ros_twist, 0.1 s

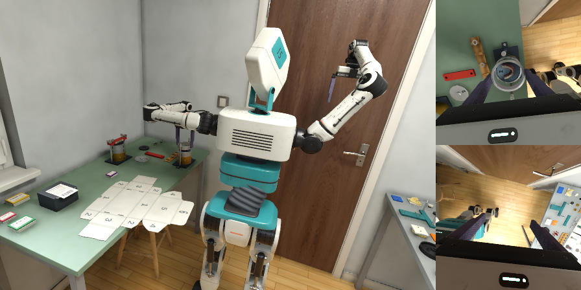R 330 -385 1358, 0 0 -100, 0 -100 0, 128. L 379 478 938, 0 -1 -100, -11 -99 1, 91. Base. Camera -1027 -95 1566, 90 22 -38, 27 -96 9

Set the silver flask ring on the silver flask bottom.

right_twist: {linear: {x: 0.000, y: 0.000, z: 0.000}, angular: {x: 0.00, y: 0.00, z: 0.00}}
right_gripper: {position: 0.128}
left_twist: {linear: {x: 0.006, y: -0.004, z: -0.037}, angular: {x: 0.00, y: 0.00, z: 0.00}}
left_gripper: {position: 0.085}
cmd_vel: {linear: {x: 0.000, y: 0.000}, angular: {z: 0.00}}
